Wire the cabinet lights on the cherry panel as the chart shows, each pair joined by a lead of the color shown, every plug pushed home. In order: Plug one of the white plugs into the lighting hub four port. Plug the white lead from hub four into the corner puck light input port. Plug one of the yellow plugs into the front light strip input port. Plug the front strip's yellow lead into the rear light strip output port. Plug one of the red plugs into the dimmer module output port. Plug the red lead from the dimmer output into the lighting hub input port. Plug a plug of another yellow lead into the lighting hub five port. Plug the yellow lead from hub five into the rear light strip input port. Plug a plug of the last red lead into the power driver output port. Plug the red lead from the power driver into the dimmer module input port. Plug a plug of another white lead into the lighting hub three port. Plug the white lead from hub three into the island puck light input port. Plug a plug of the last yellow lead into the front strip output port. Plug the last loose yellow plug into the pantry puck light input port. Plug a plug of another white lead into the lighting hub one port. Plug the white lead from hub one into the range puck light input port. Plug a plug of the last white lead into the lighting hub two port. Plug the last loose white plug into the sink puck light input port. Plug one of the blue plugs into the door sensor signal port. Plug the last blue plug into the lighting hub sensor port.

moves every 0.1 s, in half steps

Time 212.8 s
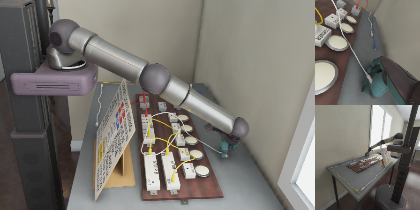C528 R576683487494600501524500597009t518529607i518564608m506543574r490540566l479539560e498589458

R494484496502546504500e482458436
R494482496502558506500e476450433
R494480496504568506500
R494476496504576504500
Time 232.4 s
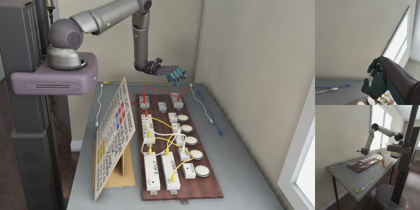C528 R534634563571566473554426461009t517530606i518564608m506543575r490540566l478539560e480541549

R417500608525420475500
R417502606524418481500
R417504602524418487500
R417506600524416491500
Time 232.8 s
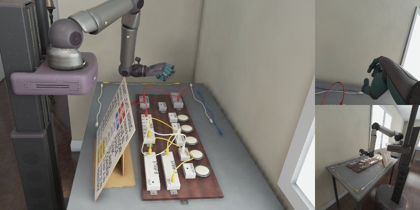C528 R521634582580558517560424477009t517530606i518564608m506543575r490540566l478539560e472541557

R416508598524416497500
R416508598524416501500
R414510596522416505500
R412512596522416511500
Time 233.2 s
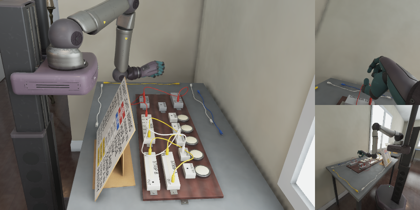C528 R507635600562553558567426497009t517530606i518564608m506543575r490540566l478539560e467543561

R410514596520416514500
R408516596515416520500
R403520600511416524500
R399522602505418528500
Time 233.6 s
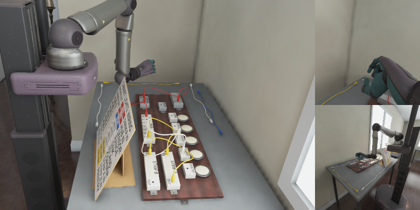C528 R491639618522552583570433523009t517530606i518564608m506543575r490540566l478539560e464545564

R395526601499420532500
R391530603491422534500
R387536603481428534500
R383540603473434531500e468502517
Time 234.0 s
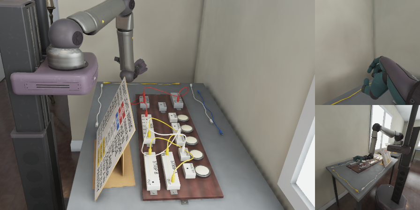C528 R471644635476556580565448556009t517530606i518564608m506543575r490540566l478539560e462546565

R381546599463440523500e455502523
R380554597456446515500
R380562591448450505500
R380572583446456499500
